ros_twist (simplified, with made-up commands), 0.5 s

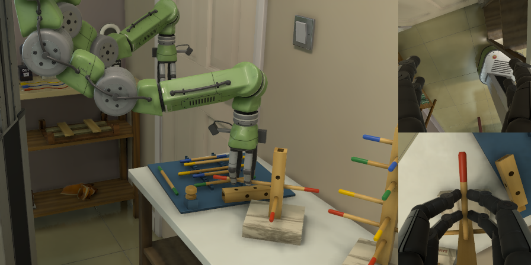R 550 -137 124, 0 0 -100, 27 96 0, 4, tips 19 -10 146, 18 10 145, -18 10 146, -18 -10 146. L 332 477 188, 0 0 -100, 13 -99 0, 126, tips 18 74 147, 18 -74 147, -18 -74 147, -18 74 147. Base. Camera 414 -1392 712, 2 94 -35, 100 -1 3

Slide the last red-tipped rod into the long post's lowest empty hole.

right_twist: {linear: {x: 0.051, y: -0.012, z: 0.000}, angular: {x: 0.00, y: 0.00, z: 0.00}}
right_gripper: {position: 0.000}
right_thumb: {thumb_x: 0.000, thumb_y: 0.000, thumb_z: 0.000}
right_index: {index_x: 0.000, index_y: 0.000, index_z: 0.000}
right_middle: {middle_x: 0.000, middle_y: 0.000, middle_z: 0.000}
right_ring: {ring_x: 0.000, ring_y: 0.000, ring_z: 0.000}
left_twist: {linear: {x: 0.000, y: 0.000, z: 0.000}, angular: {x: 0.00, y: 0.00, z: 0.00}}
left_gripper: {position: 0.126}
left_thumb: {thumb_x: 0.000, thumb_y: 0.000, thumb_z: 0.000}
left_index: {index_x: 0.000, index_y: 0.000, index_z: 0.000}
left_middle: {middle_x: 0.000, middle_y: 0.000, middle_z: 0.000}
left_ring: {ring_x: 0.000, ring_y: 0.000, ring_z: 0.000}
cmd_vel: {linear: {x: 0.000, y: 0.000}, angular: {z: 0.000}}
